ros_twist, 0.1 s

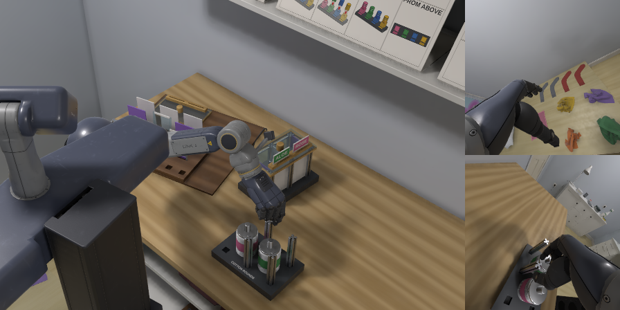R -202 -488 150, 0 1 -100, -98 21 0, 18, tips 15 23 125, 15 68 126, 7 44 65, -10 42 58, -22 41 53. L 544 -43 337, 0 0 -100, -100 0 0, 96, tips 15 12 123, 21 -106 124, 4 -106 125, -13 -107 122, -28 -104 102. Base. Camera -668 465 1292, 39 -64 -66, -85 -53 1

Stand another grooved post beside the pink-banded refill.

right_twist: {linear: {x: 0.163, y: -0.034, z: 0.104}, angular: {x: -0.05, y: -0.05, z: 0.40}}
right_gripper: {position: 0.023}
right_thumb: {thumb_x: 0.000, thumb_y: 0.000, thumb_z: 0.000}
right_index: {index_x: 0.000, index_y: 0.000, index_z: 0.000}
right_middle: {middle_x: 0.000, middle_y: 0.002, middle_z: -0.014}
right_ring: {ring_x: 0.001, ring_y: -0.011, ring_z: -0.006}
right_little: {little_x: 0.000, little_y: 0.000, little_z: 0.000}
left_twist: {linear: {x: 0.000, y: 0.000, z: 0.000}, angular: {x: 0.00, y: 0.00, z: 0.00}}
left_gripper: {position: 0.096}
left_thumb: {thumb_x: 0.000, thumb_y: 0.000, thumb_z: 0.000}
left_index: {index_x: 0.000, index_y: 0.000, index_z: 0.000}
left_middle: {middle_x: 0.000, middle_y: 0.000, middle_z: 0.000}
left_ring: {ring_x: 0.000, ring_y: 0.000, ring_z: 0.000}
left_little: {little_x: 0.000, little_y: 0.000, little_z: 0.000}
cmd_vel: {linear: {x: 0.000, y: 0.000}, angular: {z: 0.00}}
